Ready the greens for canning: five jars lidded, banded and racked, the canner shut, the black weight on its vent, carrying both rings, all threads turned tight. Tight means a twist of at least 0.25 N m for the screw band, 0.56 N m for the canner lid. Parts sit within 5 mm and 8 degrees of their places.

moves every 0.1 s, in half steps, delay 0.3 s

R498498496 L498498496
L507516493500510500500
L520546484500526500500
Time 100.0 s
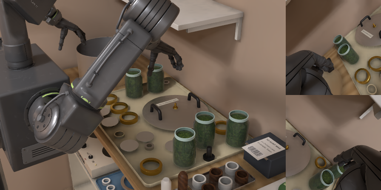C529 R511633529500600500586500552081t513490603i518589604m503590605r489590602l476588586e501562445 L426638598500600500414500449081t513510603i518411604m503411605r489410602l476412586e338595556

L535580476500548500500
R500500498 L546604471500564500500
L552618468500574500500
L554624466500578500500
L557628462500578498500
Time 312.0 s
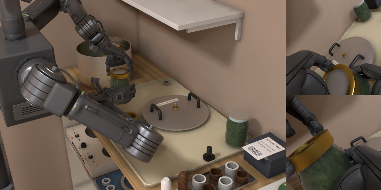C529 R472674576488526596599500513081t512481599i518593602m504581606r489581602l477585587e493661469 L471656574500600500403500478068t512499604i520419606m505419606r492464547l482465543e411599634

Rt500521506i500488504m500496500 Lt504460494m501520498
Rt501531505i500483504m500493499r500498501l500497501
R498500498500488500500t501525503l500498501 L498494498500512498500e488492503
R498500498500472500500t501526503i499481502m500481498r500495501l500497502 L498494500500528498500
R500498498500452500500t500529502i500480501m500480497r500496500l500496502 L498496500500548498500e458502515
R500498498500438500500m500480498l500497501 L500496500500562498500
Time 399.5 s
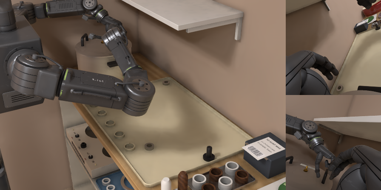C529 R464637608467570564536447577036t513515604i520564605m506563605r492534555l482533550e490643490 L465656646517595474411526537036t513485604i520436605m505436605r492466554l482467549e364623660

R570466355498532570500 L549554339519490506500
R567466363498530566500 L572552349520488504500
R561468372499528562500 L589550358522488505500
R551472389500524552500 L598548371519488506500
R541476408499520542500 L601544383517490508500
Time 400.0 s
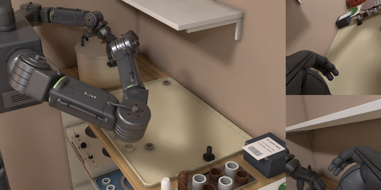C529 R477629579453550573573474564036t513515604i520563605m506563605r492534555l482533550e484641459 L469668614506599485408512538036t513485604i520437605m505436605r492466555l482467550e380626660

R527484441499514526500 L592538402515494508500e643518430
R512490469 L580530423511496507500
L552520454
R498498498500500502500 L527510479
hold
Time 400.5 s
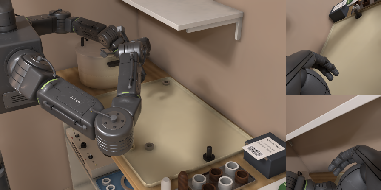C529 R487624560452535580585499552036t513515604i520563605m506563605r492534555l482533550e476633442 L488677590501600497406502534036t513485604i520437605m505436605r492466555l482467550e411631648

hold
hold
hold
hold
R498500502
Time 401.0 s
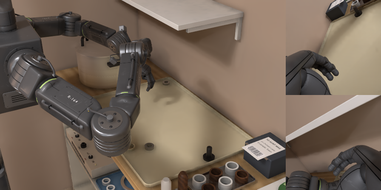C529 R487624559451534580586500552036t513515604i520563605m506563605r492534555l482533550e475633442 L493679585500600499406500533036t513485604i520437605m505436605r492466555l482467550e415632645

R497500506 L498498504
R497502508 L497500506
hold
hold
hold
hold
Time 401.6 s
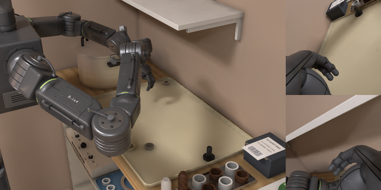C529 R487624560451534580586501552036t513515604i520563605m506563605r492534555l482533550e476633442 L493679586500600499406500533036t513485604i520437605m505436605r492466555l482467550e415632645

B500498499
B501490497
B503478494
B505464490
R506500487 B506453486
B506446484
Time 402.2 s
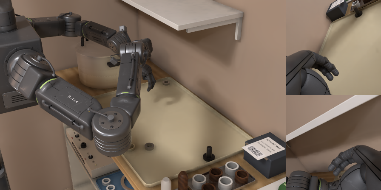C529 R489624558452535581586500551036t513515604i520563605m506563605r492534555l482533550e478633438 L495679583500600499406501534036t513485604i520437605m505436605r492466555l482467550e418632641

B506445484
B506447484
L493498505500500500500 B505453486
B504463489
L495498505 B503476493
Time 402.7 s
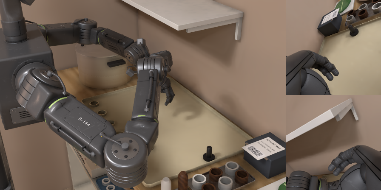C529 R506624526457534583589501546036t513515604i520563605m506563605r492534555l482533550e487633410 L513679552500600500408500539036t513485604i520437605m505436605r492466555l482467550e439632616

B502490497
hold
hold
hold
hold
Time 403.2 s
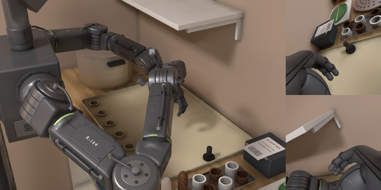C529 R512624514458534584590501544036t513515604i520563605m506563605r492534555l482533550e491634399 L520679540499600500409500541036t513485604i520437605m505436605r492466555l482467550e447632605

hold
hold
hold
hold
L514504484
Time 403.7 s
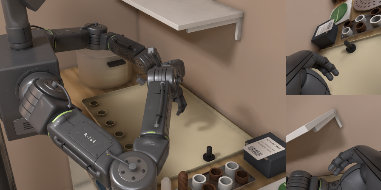C529 R511624514458534584590501544036t513515604i520563605m506563605r492534555l482533550e490633398 L520679540499600500409500541036t513485604i520437605m505436605r492466555l482467550e447632605

L537510460500498500500
L560518437
L572522422500496498500
L578524417500496498500
L581524413500494498500
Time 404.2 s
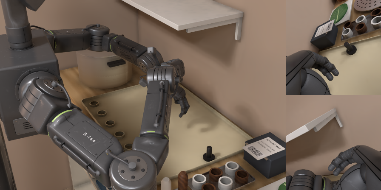C529 R511624515459534584590500544036t513515604i520563605m506563605r492534555l482533550e490633398 L524680535499600500409499540036t513485604i520437605m505436605r492466555l482467550e452633600

L581524413e564508389
L579522415500494498500
L569520424
L558516436
L537510458
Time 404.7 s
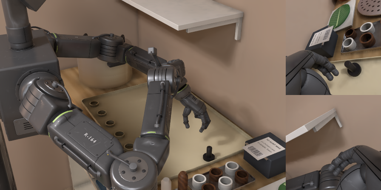C529 R511624515459534584590500544036t513515604i520563605m506563605r492534555l482533550e490633398 L541686518499600500407499538036t513485604i520437605m505436605r492466555l482467550e465635579

hold
hold
hold
hold
hold
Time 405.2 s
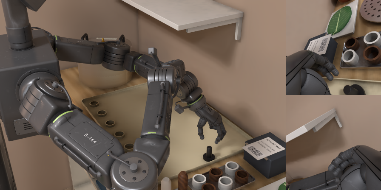C529 R511624515458534584590500544036t513515604i520563605m506563605r492534555l482533550e490633398 L549688509499600500407499536036t513485604i520437605m505436605r492466555l482467550e470636567

L498514498500498498500
L500530498
L500546498
L498552500
L498548500
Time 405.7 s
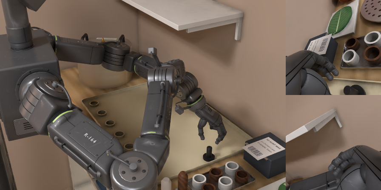C529 R511624515458534584590500544036t513515604i520563605m506563605r492534555l482533550e490633398 L549690509500600500407500536036t513485604i520437605m505436605r492466555l482467550e469637566

L496540502
hold
L496510502
hold
hold
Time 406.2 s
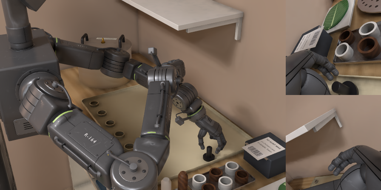C529 R511624515458534584590501544036t513515604i520563605m506563605r492534555l482533550e490633398 L549699509500600500407500536036t513485604i520437605m505436605r492466555l482467550e469642563

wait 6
Lt500495500i500505500m500505500
hold
Li500505500m500505500
Lt500496500i500505500m500505500
Lt500496500i500505500m500505500
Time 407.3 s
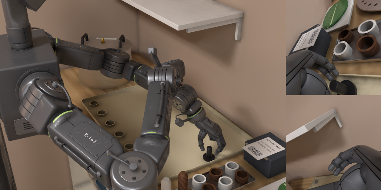C529 R511624515458534584590500544036t513515604i520563605m506563605r492534555l482533550e490633398 L549699509500600500407500536029t513482604i520440605m505440605r492466555l482467550e469642563

Lt500496500i500505500m500505500
Lt500496500i500505500m500505500
Lt500496500i500505500m500505500
Lt500496500i500505500m500505500
Li500506500m500506500
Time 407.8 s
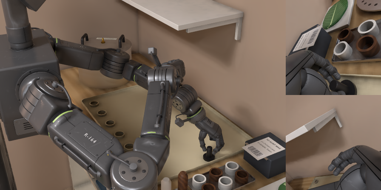C529 R511624515458534584590500544036t513515604i520563605m506563605r492534555l482533550e490633398 L549699509500600500407500536017t513477605i520447605m505447605r492466555l482467550e469642563

Lt500496499i499502499m500502499
Lt500489496i499504498m500504497r500500499l500500499
Lt501482494i498506497m500506496r500500497l500500498
Lt502481493i498508497m499508496l501500498
L493488505m499509496l501499498
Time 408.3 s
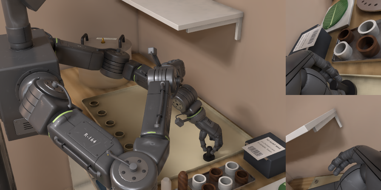C529 R511624515458534584590500544036t513515604i520563605m506563605r492534555l482533550e490633398 L549699509500600500407500536012t513475605i520451605m505450606r492466555l482467550e469642563

L486472514t502483494i499509497r500500498l501499498
L476454533500496498500r500500498e494478554
L461444556500492500500r500500498l500500498e485472579
L444438582498488500500e469470607
L429438606498486500500r500500498l500500498e453472623
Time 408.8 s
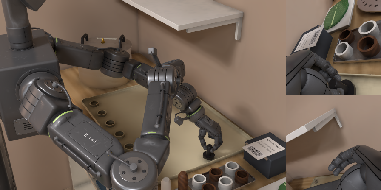C529 R511624515458534584590500544036t513515604i520563605m506563605r492534555l482533550e490633398 L548696511501600500406501535010t513473604i520451605m505450605r492466551l483466546e468641567

L417438625500484500500e436472633
L410442634500482502500e422470632
L407446640500482502500r499499498l500499499
L405448642500482502500
L405450642500482502500
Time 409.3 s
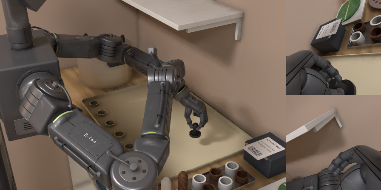C529 R511624515458534584590501544036t513515604i520563605m506563605r492534555l482533550e490633398 L535684531502600500403502526010t513473604i521451605m505450605r492466549l482466544e459635591

L405452642500480502500
L405452642500480502500e377462586
L405452642500480502500
L405452642500480502500
L405454642500480502500
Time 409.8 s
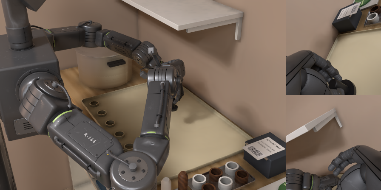C529 R511624515458534584590500544036t513515604i520563605m506563605r492534555l482533550e490633398 L517674559502600499401502513010t513473604i521451605m505450605r491465547l482465543e436630613

L405454642502480502500
L405454642502480502500
L407454642502480502500
L407456642500480502500
L405456642500480500500
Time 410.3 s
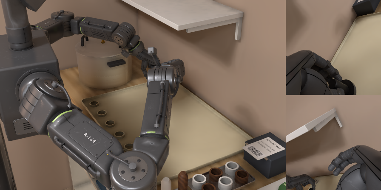C529 R511624515458534584590500544036t513515604i520563605m506563605r492534555l482533550e490634398 L499665588501600500400501499010t513473604i521451605m505450605r491465547l482465543e408623624

L405458642500480500500
L405458642500480500500
L407460642500480502500
L407462642500480502500
L409464642502480500500
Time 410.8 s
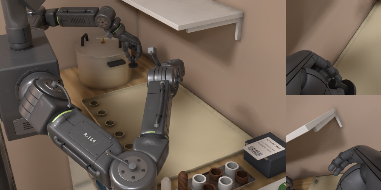C529 R511624515458534584590500544036t513515604i520563605m506563605r492534555l482533550e490634398 L480657617501600499401501485010t513473604i521451605m505450605r491465547l482465543e382618623

L409466642502480500500
L408466644502480500500
L411468640500480500500
L415472637500482500500e488502497
L425476624502484500500e502504502
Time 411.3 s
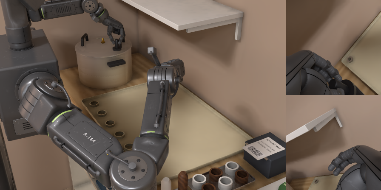C529 R511624515458534584590501544036t513515604i520563605m506563605r492534555l482533550e490634398 L462650646501600499404501472010t513473604i521451605m505450605r491465547l482465543e368614619

L435482607502488500500e509506507
L453486577502490502500
L473492543i497509496r500499499l500500499
hold
hold
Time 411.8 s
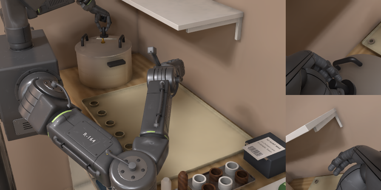C529 R511624515459534584590501544036t513515604i520563605m506563605r492534555l482533550e490634398 L448646671501600499408501462010t513473604i521451605m505450605r491465547l482465543e367615619

hold
Lt501489497i499507498m500506498
hold
hold
L500496496m500506497
L501496494
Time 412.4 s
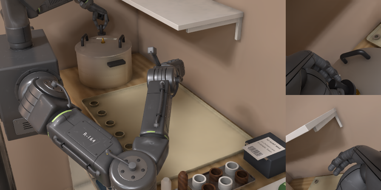C529 R511624515458534584590501544036t513515604i520563605m506563605r492534555l482533550e490633398 L446645673500600499408500461011t513473604i519451605m505450605r491464547l482465542e368615619

hold
hold
hold
L502512496
L504524496
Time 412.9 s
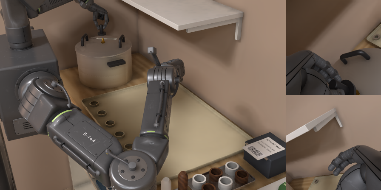C529 R511624515458534584590501544036t513515604i520563605m506563605r492534555l482533550e490633398 L447645673500600500408500461011t513474604i519451605m505450605r491464547l482465542e368615619

L504534496502500500500
L502536496
L498534496
L498528498
L498518498
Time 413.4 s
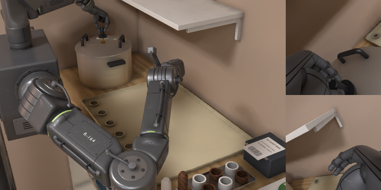C529 R511624515458534584590501544036t513515604i520563605m506563605r492534555l482533550e490633398 L447650673500600500408500461011t513474604i519451605m505450605r491464547l482465542e368615619

L498510498
hold
hold
hold
L498496498500504500500t500490497i499505498m500504498
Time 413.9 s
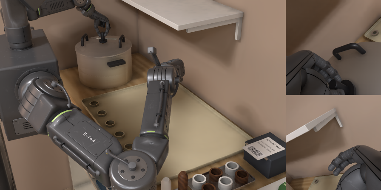C529 R511624515458534584590501544036t513515604i520563605m506563605r492534555l482533550e490633398 L447654673500600500408500461011t513474604i519451605m505450605r491464547l482465542e367615619

L498496498500508500500t500497499i500502499m500501499
Lt500501500i500499500m500499500
L500494496t500501500i500499500m500499500
L498474496500498500500t500502500i500498500m500498500
L501456492500494500500t500502500i500497500m500498500
L508456465500498500500t500506500i500493500m500494500r500501501l500500501
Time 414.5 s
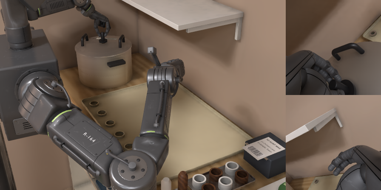C529 R511624515458534584590501544036t513515604i520563605m506563605r492534555l482533550e490633398 L447654673500600500407500464014t513476605i520450605m505449605r491464547l482465542e368615619

L520472430500504500500i500492500m500493500r500501503
L531498393500512500500t500503500r500501506l500501503
L540522368500516500500r500501505l501502505
L544540352500518500500t500499500m501499500
L547548344498520500500r500500502l500500502
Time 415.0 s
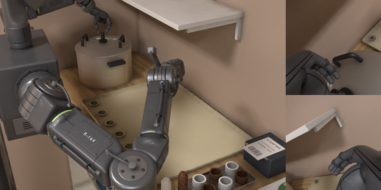C529 R511624515458534584590501544036t513515604i520563605m506563605r492534555l482533550e490633398 L450648665500600500407500464027t512481605i520442605m505442605r492465549l481465544e366614618

L547552342498520500500r500500502l500500501e498506502
L549552343498522500500l500500501
L551554345498522500500r500500502l501501502
L551554345498522500500l500500501
L551554345498522500500l500500501
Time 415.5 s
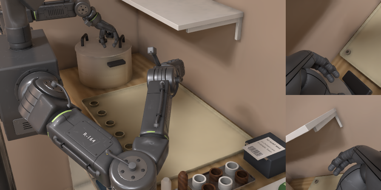C529 R511624515458534584590501544036t513515604i520563605m506563605r492534555l482533550e490633398 L459657635500600501403500477027t512480605i520441605m506441605r492466554l482467548e363614617

L553552345498522498500l500500501
L555554345498524498500
L554554347498524500500
L554552349498524500500
L556550350498522500500e633538518
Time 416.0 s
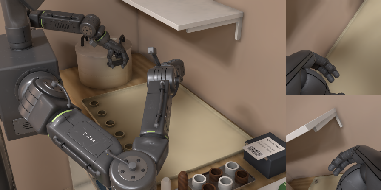C529 R511624515459534584590501544036t513515604i520563605m506563605r492534555l482533550e490633398 L470668604500600501400500492027t512480605i520441605m506441605r492466555l482467550e374617622

L554550349500522498500e642544507
L554550347500522498500
L552550347500522498500
L552550347498522500500
L552550347498520500500
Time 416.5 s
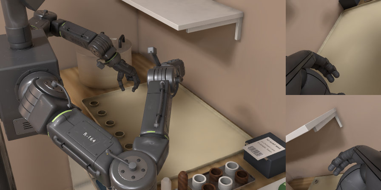C529 R511624515459534584590501544036t513515604i520563605m506563605r492534555l482533550e490633398 L481679574500600501400500508027t512480605i520441605m506441605r492466555l482467550e401626624

L552550349498520498500e645562433
L549548355500518498500
L546544365500518498500
L540538382500516500500
L534530403500512498500
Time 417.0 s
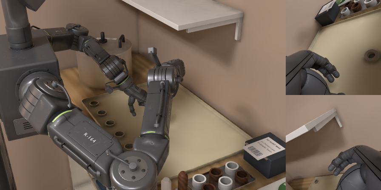C529 R511624515459534584590501544036t513515604i520563605m506563605r492534555l482533550e490633398 L492690544500600500402500522027t512480605i520441605m506441605r492466555l482467550e431638614

L521520438
L510510469
L501504492498502500500
L498500500
hold
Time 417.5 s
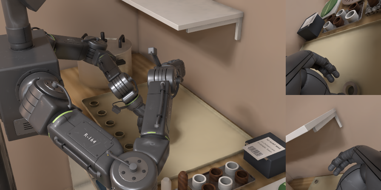C529 R511624515458534584590500544036t513515604i520563605m506563605r492534555l482533550e490633398 L499696525500600501404500529027t512480605i520441605m506441605r492466555l482467550e445646601

L498498502500500500500
L498506502t500506500i500495500m500495500
L498520504t500511500i500489500m500489500
L496534504e494510499
L496542504
L496542504
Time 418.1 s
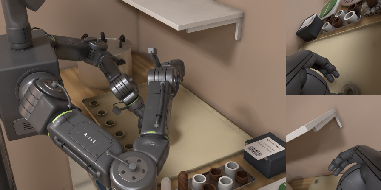C529 R511624515458534584590501544036t513515604i520563605m506563605r492534555l482533550e490633398 L499696525500600500404500530032t512483605i520439605m506438605r492466555l482467550e445646601

L498538502
L498528502
hold
hold
hold
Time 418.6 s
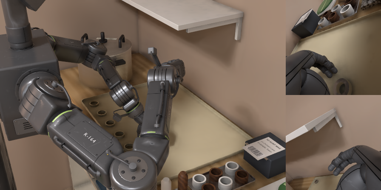C529 R511624515458534584590500544036t513515604i520563605m506563605r492534555l482533550e490633398 L499704526500600500404500530049t512491605i520430605m506430605r492466555l482467550e443649600

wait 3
L498500504
Lm499500500
hold
L496500502
hold
hold
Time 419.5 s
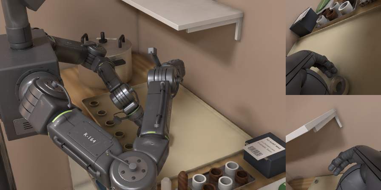C529 R511624515458534584590500544036t513515604i520563605m506563605r492534555l482533550e490633398 L499706526500600500404500530049t512491605i520430605m505430605r492466555l482467550e443650600

hold
Lt500495500i500505500m501505500
hold
Lt500495500i500505500
Lt500496500i500505500m500505500
Lt500496500i500505500m500505500
Lt500496500i500505500m500505500
Lt500496500i500505500m500505500
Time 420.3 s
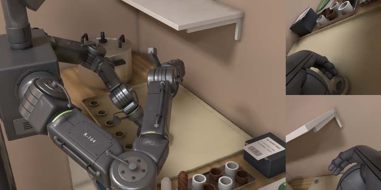C529 R511624515458534584590500544036t513515604i520563605m506563605r492534555l482533550e490633398 L498706526500600500404500530041t512488605i520435605m506434605r492466555l482467550e443650600

Lt500495500i500505500m500505500
Lt500495500i500505500m500505500
Lt500495500i500505500m500505500
Lt500499500i500500499m500505500
Lt501494499i500502499m500501499
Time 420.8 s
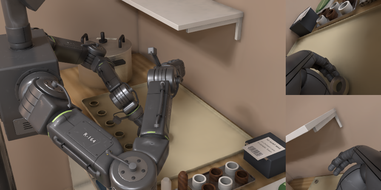C529 R511624515458534584590500544036t513515604i520563605m506563605r492534555l482533550e490633398 L498706526500600500404500530030t512484605i520442605m506442605r492466555l482467550e443650600

Lt501489498i499504499m500502499r500500498l500500498
Lt501485497i499507499m499504498l501500498
L498492504r500500497
L495474511500498500500t501486497i499508498m500506498l501499498
L489452529500496500500m500506498r500500498
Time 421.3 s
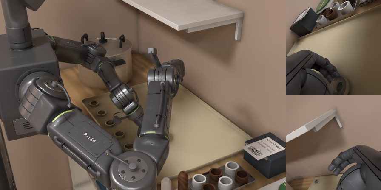C529 R511624515458534584590500544036t513515604i520563605m506563605r492534555l482533550e490633398 L498706526500600500404500530027t512483605i520443605m505444605r492466554l482467549e443650600

L480436550500494500500r500500498l500500498
L468428579500490500500
L461424606500486500500r500500498l500500498e425438576
L453424625500482500500e400430583
L449426639500480500500e380428578
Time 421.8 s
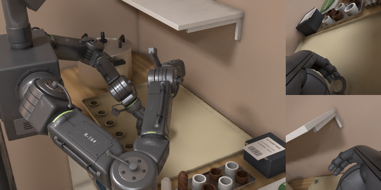C529 R511624515458534584590500544036t513515604i520563605m506563605r492534555l482533550e490633398 L496697533500600500404500526026t512482605i520443605m505444605r492466551l482467546e439645606

L445430644500480500500r500499498l500499498e365428567
L444434648500480500500e355432553
L444436648500480500500e348432540
L444436650500480500500
L444436650500478500500r500499499l500499499
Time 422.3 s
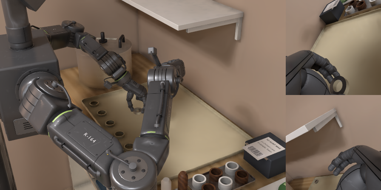C529 R511624515458534584590500544036t513515604i520563605m506563605r492534555l482533550e490633398 L487683560501600500401501514026t512482605i520443605m505444605r492465549l482466544e415631622

L444436650502478500500
L444438650502478502500
L444438648500478502500
L444440648500478500500
L444442648500478500500
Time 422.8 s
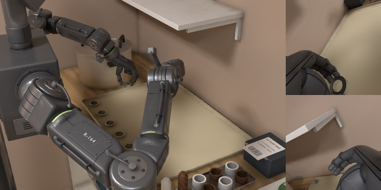C529 R511624515458534584590500544036t513515604i520563605m506563605r492534555l482533550e490634398 L476670590501600500400501499026t512482605i520443605m505444605r492464547l482465542e385620624

L444442650502478500500
L444444650502478500500
L444448650502478500500
L444450652500478500500
L444452652500478500500e486502496
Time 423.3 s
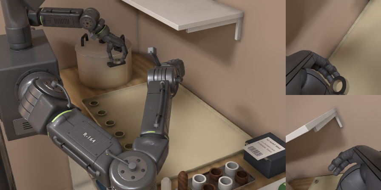C529 R511624515458534584590500544036t513515604i520563605m506563605r492534555l482533550e490634398 L466659621500600500401500484026t512482605i520443605m505444605r492464547l482465542e367615619

L444452652502480500500e500506500
L444456648502480500500
L445460642502482500500
L450466629502484500500
L459472610502486500500
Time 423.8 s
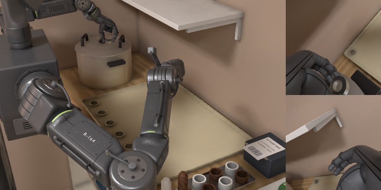C529 R511624515458534584590501544036t513515604i520563605m506563605r492534555l482533550e490634398 L455649652501600499405500470026t512482605i520443605m505444605r492464547l482465542e364615618

L470480579502490502500
L483488544502494502500
hold
hold
hold
